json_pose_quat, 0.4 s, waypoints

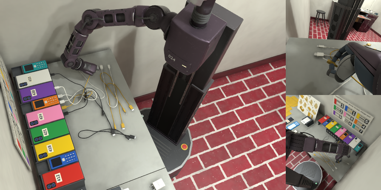R 168 -437 39, -37 -19 -91, -45 89 0, 0, tips 16 30 90, 16 46 92, 6 37 53, -9 36 47, -18 35 43. Base. Camera 922 264 1450, -48 -23 -84, -60 79 12
{"arm": {"position": [0.168, -0.437, 0.039], "rotation": [0.208, 0.226, -0.950, 0.048], "gripper": 0.000, "thumb": [0.016, 0.030, 0.090], "index": [0.016, 0.046, 0.092], "middle": [0.006, 0.037, 0.053], "ring": [-0.009, 0.036, 0.047], "little": [-0.018, 0.035, 0.043]}, "base": [0.000, 0.000, 0.000]}

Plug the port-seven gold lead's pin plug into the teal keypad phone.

{"arm": {"position": [0.168, -0.443, 0.010], "rotation": [0.207, 0.302, -0.928, 0.066], "thumb": [0.016, 0.039, 0.085], "index": [0.017, 0.039, 0.088], "ring": [-0.009, 0.035, 0.047]}}
